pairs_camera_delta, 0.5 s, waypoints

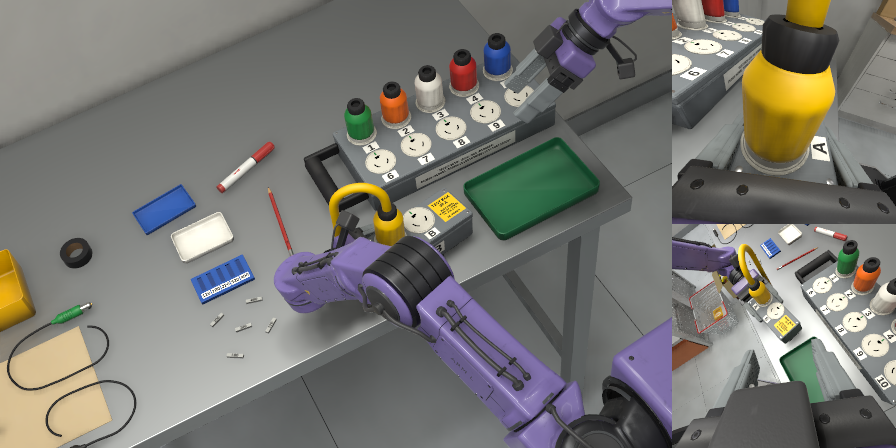R 279 -191 1482, -58 61 54, -6 -70 72, 64. L 117 32 1618, 79 -28 54, 58 60 -55, 79. Camera 1381, -16 -58 -80

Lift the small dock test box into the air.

R: position x=-33 y=+20 z=-25 rotation rx=+1.0 ry=-19.0 rz=-5.3 | L: position x=+37 y=-52 z=-69 rotation rx=+2.4 ry=+8.5 rz=+11.1 grip=-9
